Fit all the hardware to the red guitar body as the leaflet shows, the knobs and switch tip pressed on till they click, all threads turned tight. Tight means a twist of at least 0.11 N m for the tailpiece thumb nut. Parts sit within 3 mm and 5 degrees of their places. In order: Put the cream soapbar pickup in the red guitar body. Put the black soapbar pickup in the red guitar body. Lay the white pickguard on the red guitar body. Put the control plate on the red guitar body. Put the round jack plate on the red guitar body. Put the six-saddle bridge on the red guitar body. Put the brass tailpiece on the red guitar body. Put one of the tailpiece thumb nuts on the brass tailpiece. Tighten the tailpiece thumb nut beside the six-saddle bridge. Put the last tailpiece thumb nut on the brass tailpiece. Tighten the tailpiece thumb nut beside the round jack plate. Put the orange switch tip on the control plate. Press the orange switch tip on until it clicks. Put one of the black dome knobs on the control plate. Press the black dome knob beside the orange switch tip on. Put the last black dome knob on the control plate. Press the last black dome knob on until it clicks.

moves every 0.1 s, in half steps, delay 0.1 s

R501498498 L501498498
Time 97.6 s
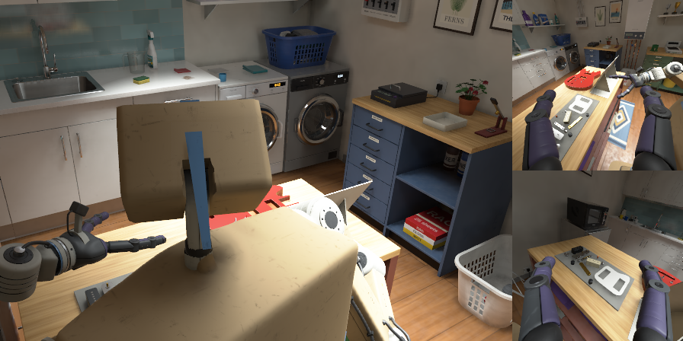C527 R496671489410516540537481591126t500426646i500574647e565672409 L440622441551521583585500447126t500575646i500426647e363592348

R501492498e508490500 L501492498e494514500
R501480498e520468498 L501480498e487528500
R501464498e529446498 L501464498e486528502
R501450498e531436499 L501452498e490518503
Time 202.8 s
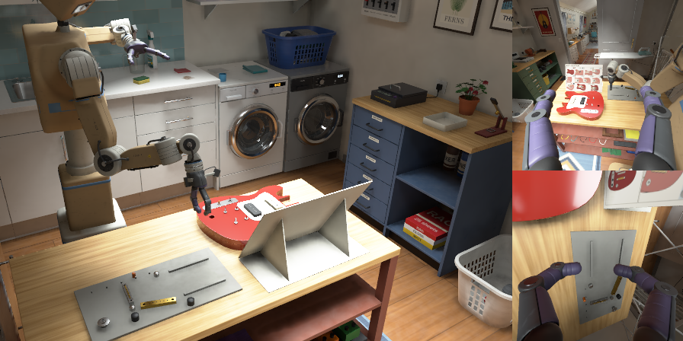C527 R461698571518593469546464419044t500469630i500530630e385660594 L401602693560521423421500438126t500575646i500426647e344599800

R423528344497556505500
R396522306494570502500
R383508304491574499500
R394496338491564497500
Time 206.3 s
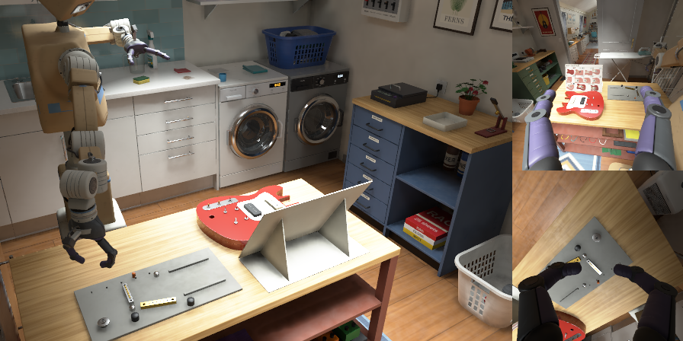C527 R400684489500600500403500524044t500469630i500530630e383630553 L401602693560521423421500438126t500575646i500426647e344599800

R498508501e502508499 L496510501e506524494
R497520503e504520499 L496522501e508544493
R497534503e506530498 L496534501e508558491
R498544501e510530497 L496544501e506564492
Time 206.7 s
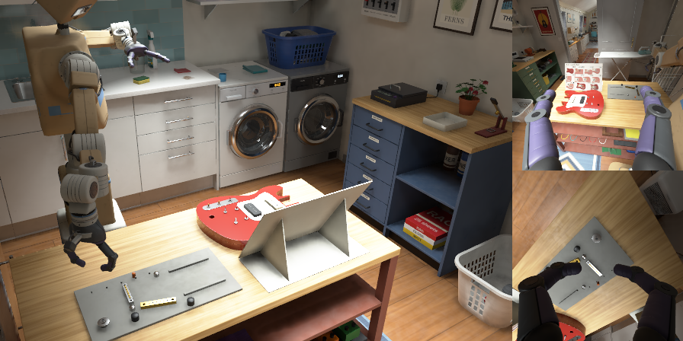C527 R400688489500600500403500524044t500469630i500530630e383632553 L401606693560521423421500438126t500575646i500426647e344604799

R496546501e508532498 L496548501e506564492
R496542501e508534498 L496544501e504560493
R497538503e506534498 L496540501e506552494
R497538503e506534498 L496538501e506550494
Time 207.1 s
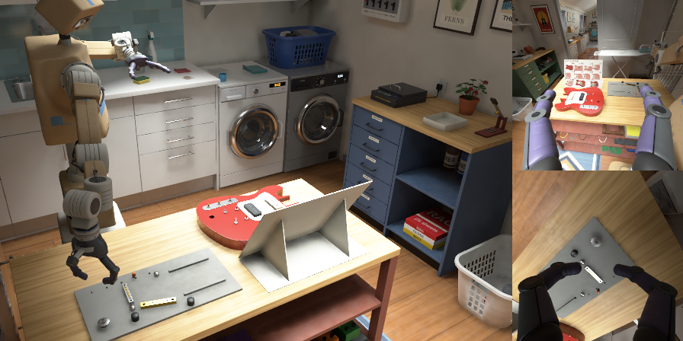C527 R400698489500600500403500524044t500469630i500530630e385640553 L401617693560521423421500438126t500575646i500426647e345618798

R496538501e504534499 L496538501e506548494
R498536501e503534497 L496538501e506546494
R498534501e505532496 L496536501e507544496
R497538503e506536498 L496540501e505550494
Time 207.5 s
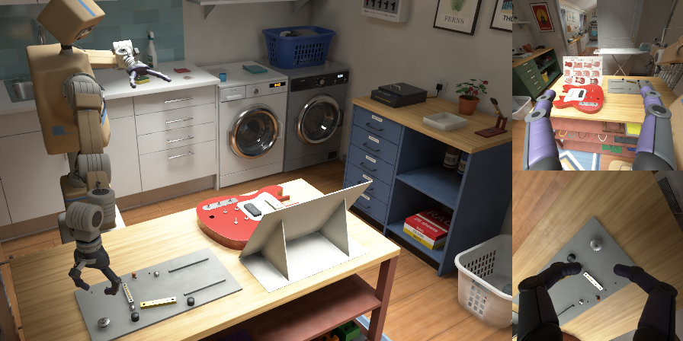C527 R400707489500600500403500524044t500469630i500530630e385648553 L401625693560521423421500438126t500575646i500426647e345629798

R497538503e504536499 L496540501e506550494
R496538501e504534499 L496540501e506548494
R498536501e505532496 L496536501e506546494
R499536502e506532498 L496536501e506548494
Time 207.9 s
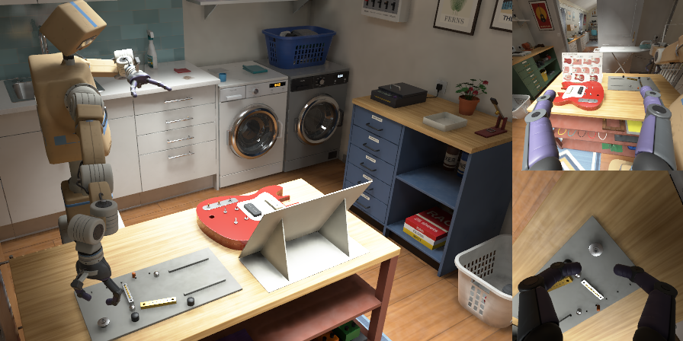C527 R400716489500600500403500524044t500469630i500530630e386656552 L401634693560521423421500438126t500575646i500426647e346639797

R497536503e506532498 L496536501e506548494
R497528503e505530496 L496530501e510540493
R498516501e505522496 L496518501e513528494
R498504501e505506496 Le509514495
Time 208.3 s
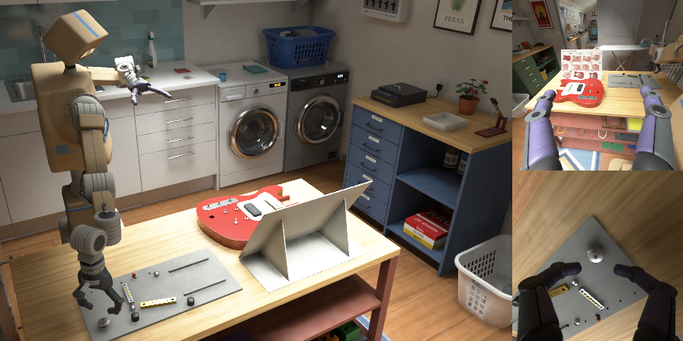C527 R400724489500600500403500524044t500469630i500530630e387663552 L401642693560521423421500438126t500575646i500426647e347649796

hold
hold
hold
R497498503
hold
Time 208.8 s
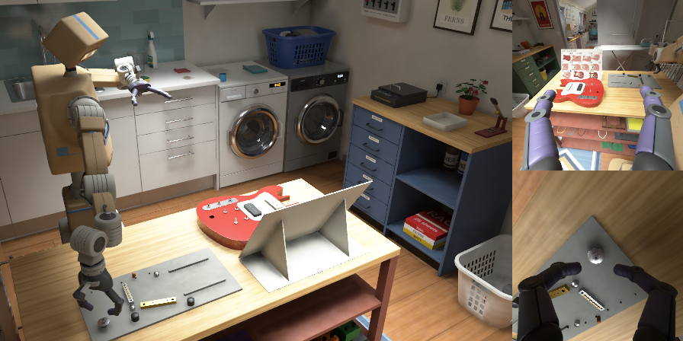C527 R400724489500600500403500524044t500469630i500530630e388664552 L401642693560521423421500438126t500575646i500426647e348651796

hold
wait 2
R501522502
R502546501
R502546501
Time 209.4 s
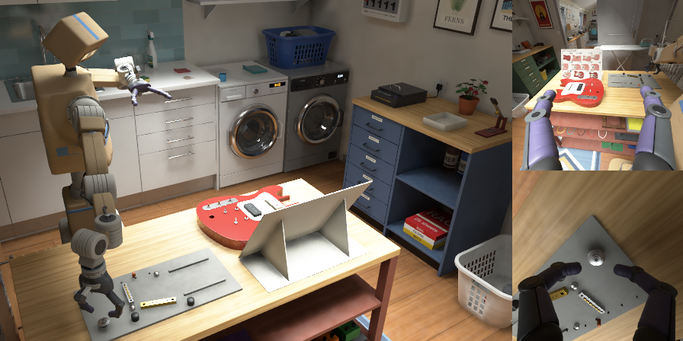C527 R400728489500600500403500524044t500469630i500530630e388664552 L401642693560521423421500438126t500575646i500426647e348651796

R498530501
R496514501
hold
hold
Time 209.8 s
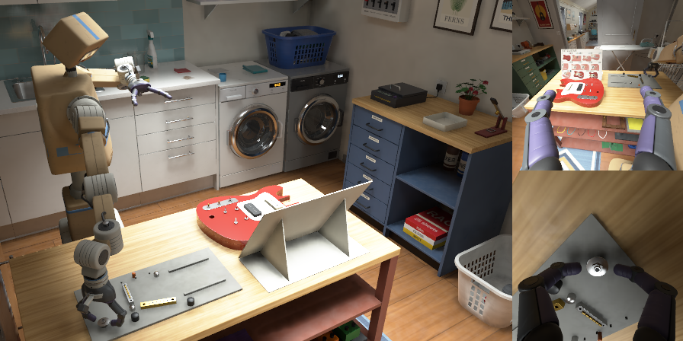C527 R400734489500600500403500524044t500469630i500530630e388664552 L401642693560521423421500438126t500575646i500426647e348651796

hold
Rt500507500i500494500
Rt500513500i500488500
Rt500512500i500488500
Rt500499500i500499500
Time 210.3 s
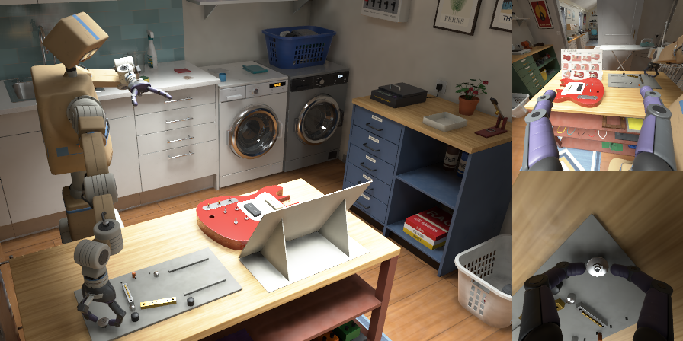C527 R401734489500600500403500524026t500479631i500522631e388664552 L401642693560521423421500438126t500575646i500426647e348651796

Rt500498498i500498498
Rt500499498i500497497
Rt500503499i500495498
hold
Rt500503500
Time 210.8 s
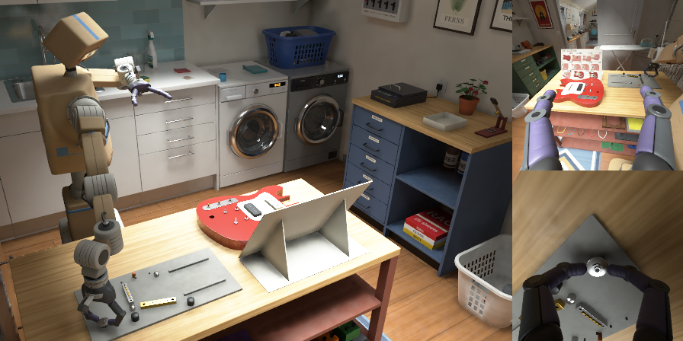C527 R400734489500600500403500524027t500477629i500521629e388664552 L401642693560521423421500438126t500575646i500426647e348651796

Ri500497500
Rt500503499
Ri500497500
R496490501i500496500
R496480501
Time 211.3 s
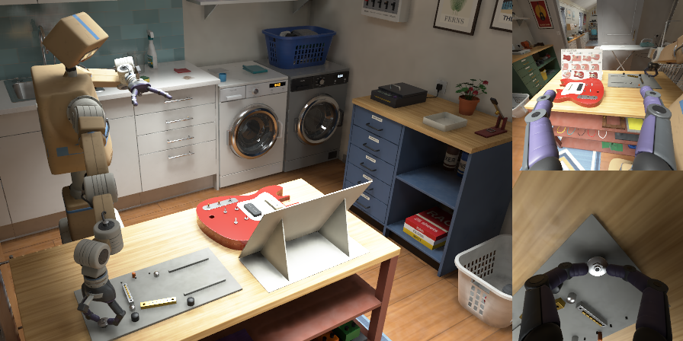C527 R400733489500600500403500524023t500480629i500519630e388664552 L401642693560521423421500438126t500575646i500426647e348651796

R498468501
R499464502t500503499i500495498
R497474503
R497486503
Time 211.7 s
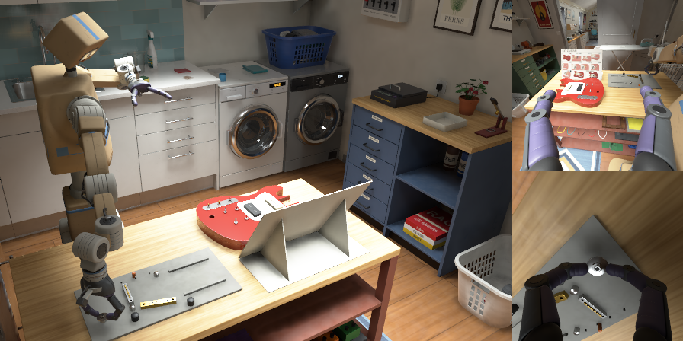C527 R401728489500600499403500524023t500480629i500519630e388664552 L401642693560521423421500438126t500575646i500426647e348651796

R497494503502500499500
hold
hold
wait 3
R498494501 L496494501
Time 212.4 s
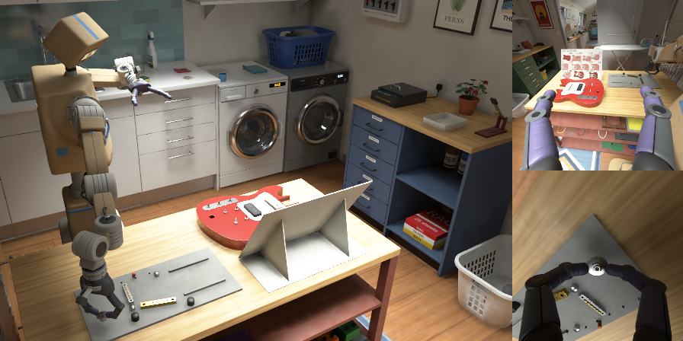C527 R400727489500600500403500524022t500480629i500519630e388663552 L401642693560521423421500438126t500575646i500426647e348651796

R498484501e504480499 L496484501e505492494
R497470503e504464499 L496470501e504482493
R497456503e504452499 L496458501e504468493
R497446503e503448497 L496448501e506456494
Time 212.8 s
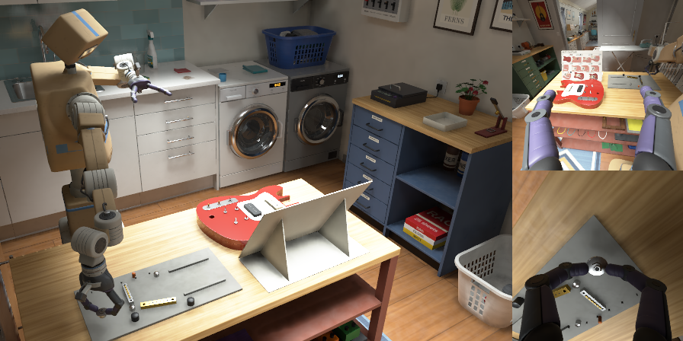C527 R401723489500600500403500524022t500480629i500519630e389659551 L401638693560521423421500438126t500575646i500426647e348649795

R497444503e503448497 L498446501e508454493
R497450503e503452497 L498452501e505458494
R497456503e502452499 L496456501e503462495
R497454503e502452499 L496456501e503462495
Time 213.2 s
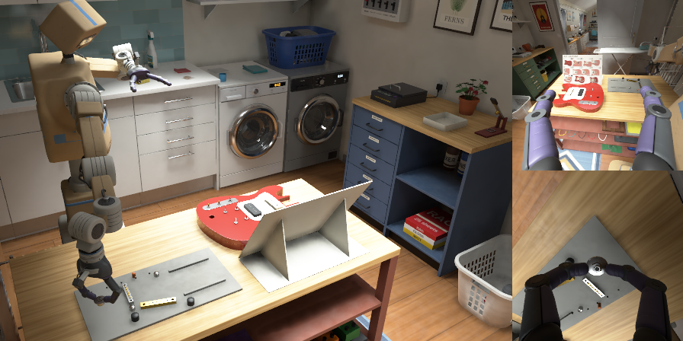C527 R401713489500600500403500524022t500480629i500519630e389649551 L401627693560521423421500438126t500575646i500426647e349639794

R496450501e501450498 L496452501e503458495
R496450501e503450497 L496454501e503458495
R497458503e504454499 L496460501e503464495
R497460503e502458499 L496460501e503466495
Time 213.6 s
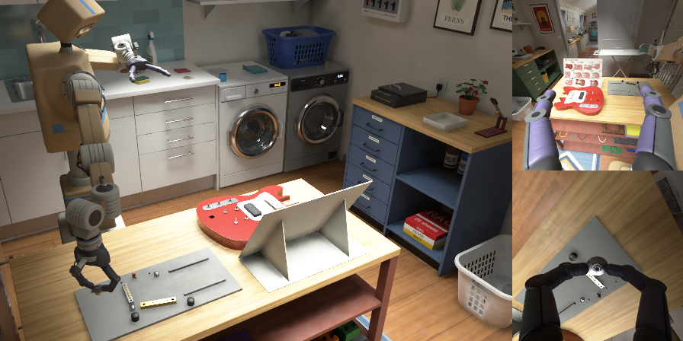C527 R400703489500600500403500524022t500480629i500519630e389638551 L401618693560521423421500438126t500575646i500426647e349630794

R497456503e502454499 L497456503e503464495
R497460503e502454499 L496462501e500470494
R497476503e502464499 L496478501e498484494
L496490501e501496496
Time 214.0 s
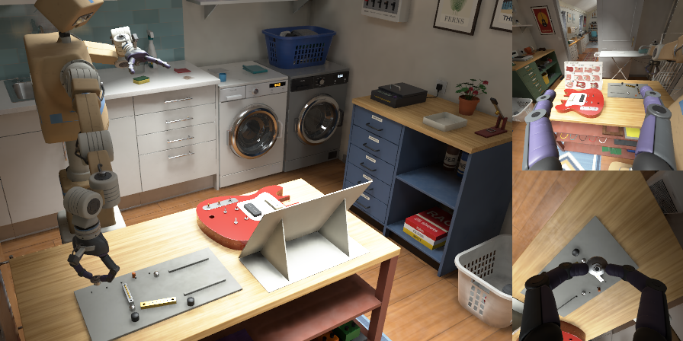C527 R401695489500600500403500524022t500480629i500519630e390629551 L401610693560521423421500438126t500575646i500426647e349623793

hold
hold
hold
hold
R518494518496488501500
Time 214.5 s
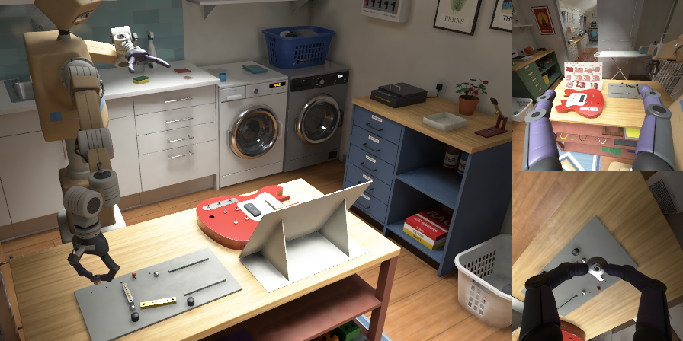C527 R401695489500600500403500524022t500480629i500519630e390627551 L401610693560521423421500438126t500575646i500426647e348623793

R544496535492476502500
R571500554490466501500
R586504568487456500500
R597508583487446498500e511572557
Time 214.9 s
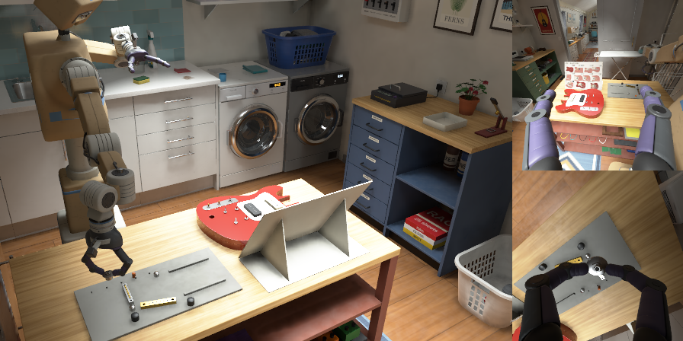C527 R412696496499600494400500505022t500480629i500518630e395638559 L402610693560521423421500438126t500575646i500426647e348623793

R600510593489440497500e497574557
R596512602493438496500e492566555
R589512607494438495500
R581512607496438495500
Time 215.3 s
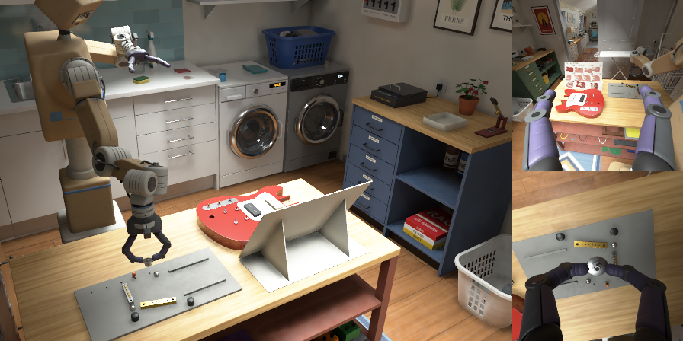C527 R432698513503599486406499467022t500480629i500518630e394649568 L401610693560521423421500438126t500575646i500426647e348622793

R579512614498434494500
R569512617501434496500
R563512623501432498500
R555512625502432499500
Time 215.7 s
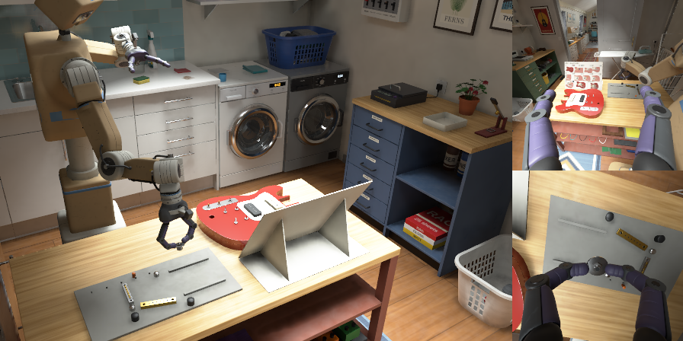C527 R449701537512598487431499428021t500480629i500518630e395657579 L401610693560521423421500438126t500575646i500426647e349622793

R547512626502434501500
R537512629503434503500
R530512631504436505500
R523512637502434508500
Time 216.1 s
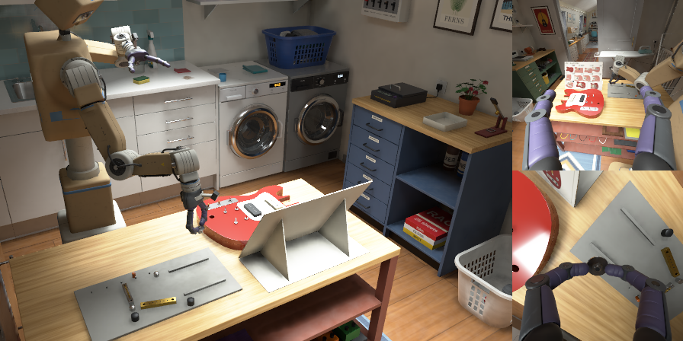C527 R461705564515599495474499404021t500480629i500518630e396662590 L401610693560521423421500438126t500575646i500426647e349622793

R518512639501434510500
R511514637500436513500
R503520633500440513500
R497530618498448513500
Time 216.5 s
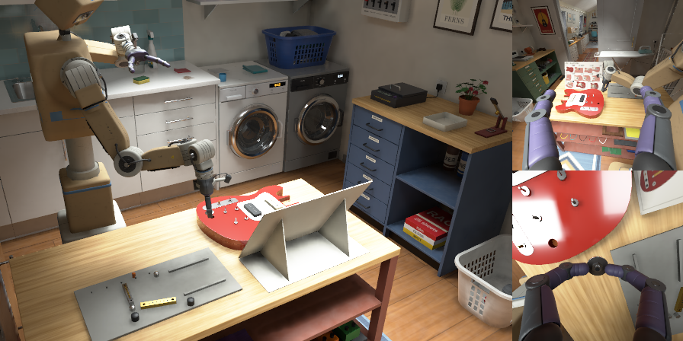C527 R466708594508600500521499402021t500480629i500518630e399663600 L401610693560521423421500438126t500575646i500426647e349622793

R494542596497458511500
R494550562498472507500
R493546531501488502500
R493528512500496500500
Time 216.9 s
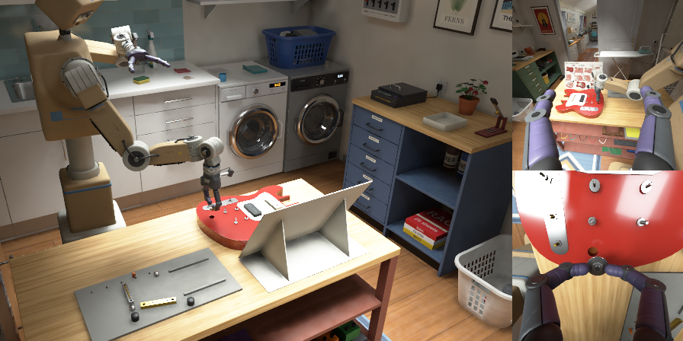C527 R465718614499600499550500414021t500480629i500518630e401664611 L401610693560521423421500438126t500575646i500426647e349622792

hold
R498498499
hold
hold
hold
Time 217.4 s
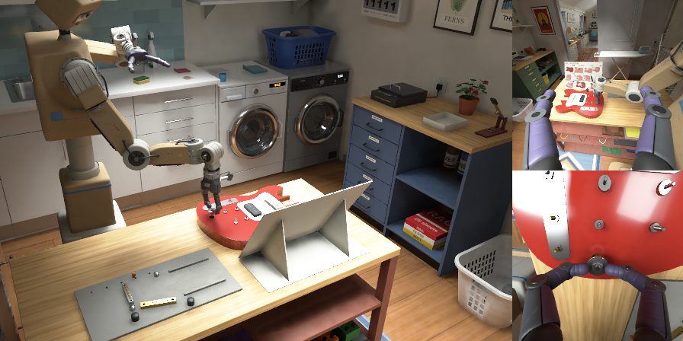C527 R465722616499600499552500415021t500480629i500518630e401664614 L401610693560521423421500438126t500575646i500426647e349622792

hold
hold
hold
hold
R499496498
hold
R498496499
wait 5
R496506501
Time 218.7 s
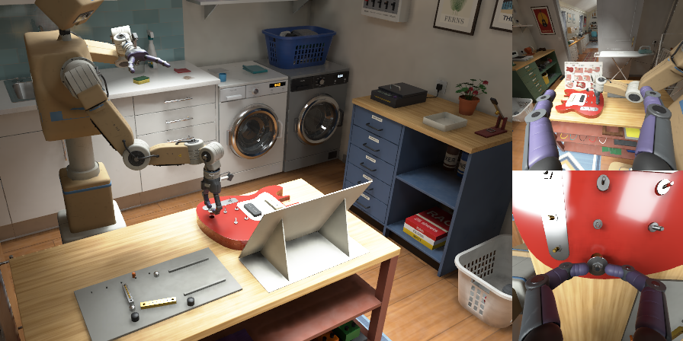C527 R465722615499600499552500415021t500480629i500518630e401664614 L401610693560521423421500438126t500575646i500426647e349622793

R494514502
R496512501
R496508501
R498508501
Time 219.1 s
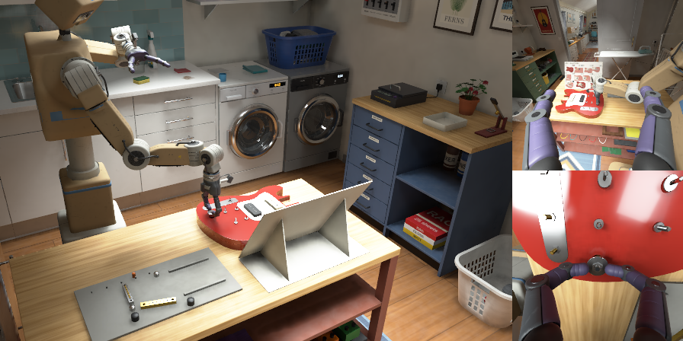C527 R465724616499600499552500415021t500480629i500518630e400664615 L401610693560521423421500438126t500575646i500426647e349622793

R498508501
hold
hold
R498496501500500500500
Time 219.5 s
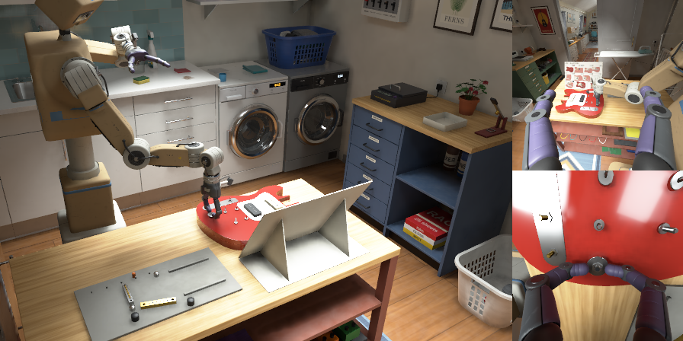C527 R465726616499600499552500415021t500480629i500518630e400664616 L401610693560521423421500438126t500575646i500426647e349622793

hold
hold
R498502501
R498508501
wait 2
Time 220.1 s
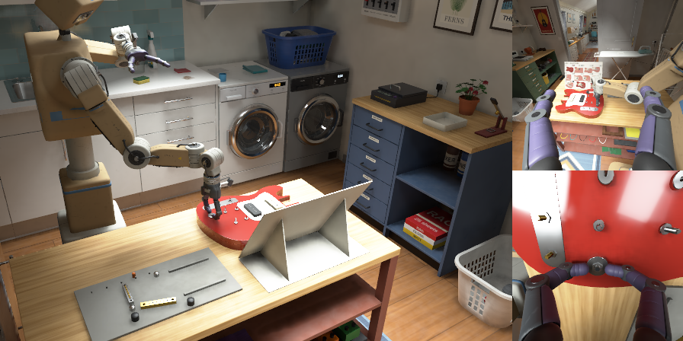C527 R465728616499600499552500415021t500480629i500518630e401664617 L401610693560521423421500438126t500575646i500426647e349622793

hold
R496498501t500502500i500498499
Rt500498500i500503500
Rt500493502i500508501
Rt500491502i500510501
Rt500493501i500510501
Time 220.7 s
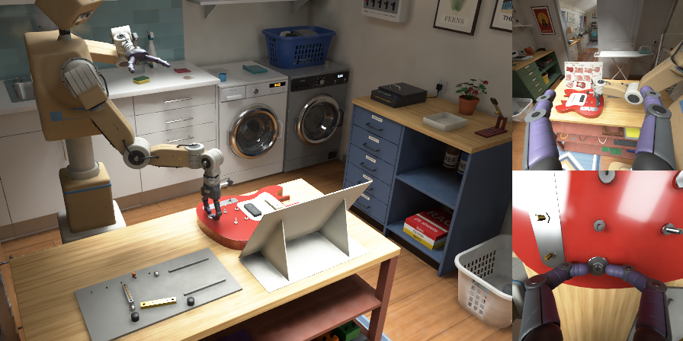C527 R465728616499600499552500415025t500478630i500520630e400664617 L401610693560521423421500438126t500575646i500426647e349622793

R498496499t500496501i500505500
Rt500497500
Rt500499500
Rt500500499
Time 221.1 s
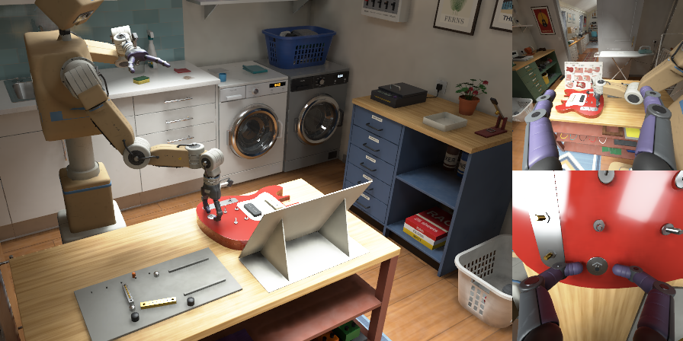C527 R465728616499600499552500415041t500471631i500528631e400664617 L401610693560521423421500438126t500575646i500426647e349622793

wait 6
R498466501
R498434501
R498422499
R496428499
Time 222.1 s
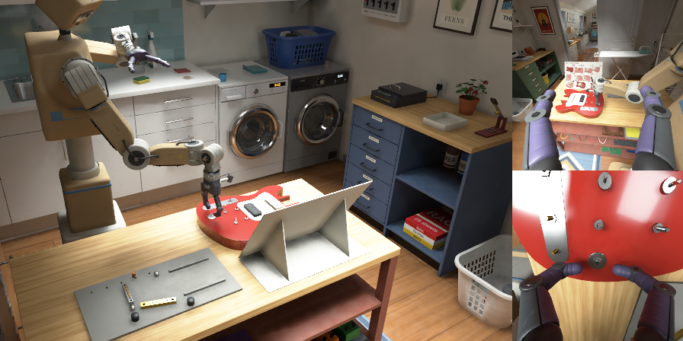C527 R465721616499600499552499415041t500471630i500528630e401664614 L401610693560521423421500438126t500575646i500426647e349622793

R496456499
R498482499501500502500
hold
hold
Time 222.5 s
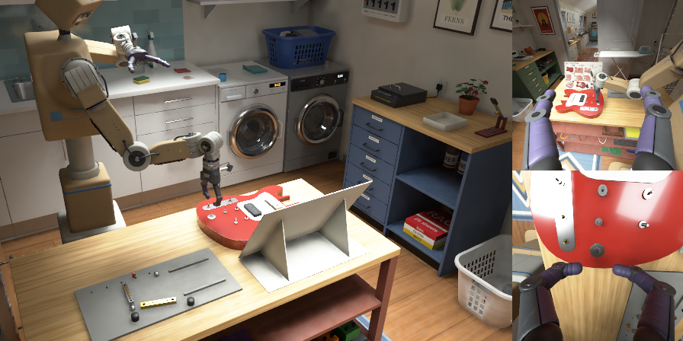C527 R465712616499600499552500415041t500471630i500528630e402663609 L401610693560521423421500438126t500575646i500426647e349622793

hold
Rt500495506i500505506
Rt500484513i500519514
Rt500468516i500535516
Rt500462510i500538510
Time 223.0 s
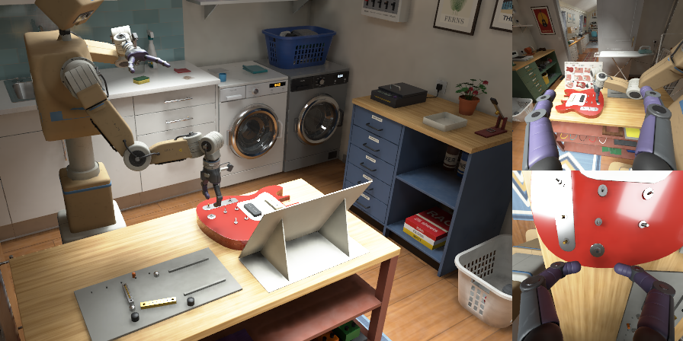C527 R465712616498600499552500415053t500465636i500535637e402663609 L401610693560521423421500438126t500575646i500426647e349622793

Rt500472503
Rt500485499i500513499
hold
hold
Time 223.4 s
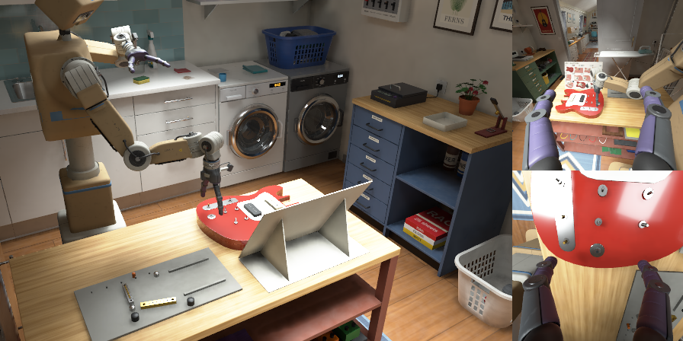C527 R465712616498600499552500415126t500426646i500573647e402663609 L401610693560521423421500438126t500575646i500426647e349622793

R496478501t500505500i500494500
R496462501t500513500i500488500
R498470499i500488500
Rt500510500i500489500
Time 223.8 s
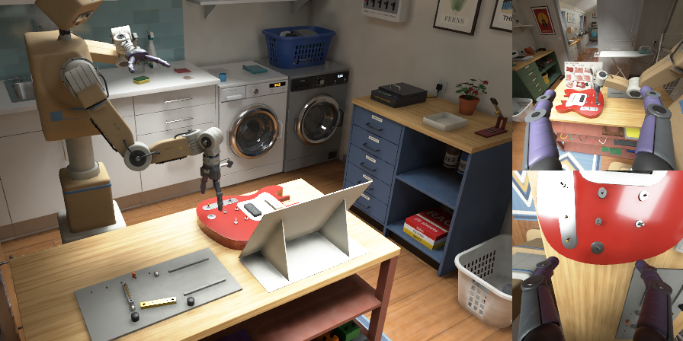C527 R465707616499600499552500415114t500434647i500565647e403663607 L401610693560521423421500438126t500575646i500426647e349622793

Rt500506500i500489500
Rt500505500i500489500
Rt500505500i500489500
Rt500506500i500489500
